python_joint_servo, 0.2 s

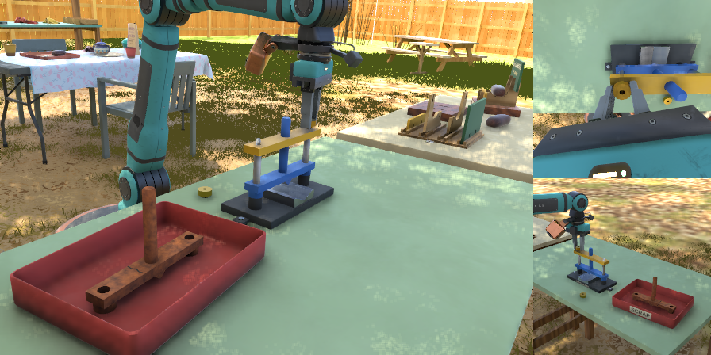R joints -2 10 84 0 87 157, 758 31 157, 0 0 -100, 42 -91 0, 28. Base. Camera 1402 -653 372, -70 63 -35, 65 76 6
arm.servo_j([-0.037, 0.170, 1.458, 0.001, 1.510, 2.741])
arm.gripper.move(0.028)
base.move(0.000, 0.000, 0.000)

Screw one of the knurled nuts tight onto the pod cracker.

arm.servo_j([-0.038, 0.170, 1.459, 0.000, 1.509, 2.481])
arm.gripper.move(0.038)
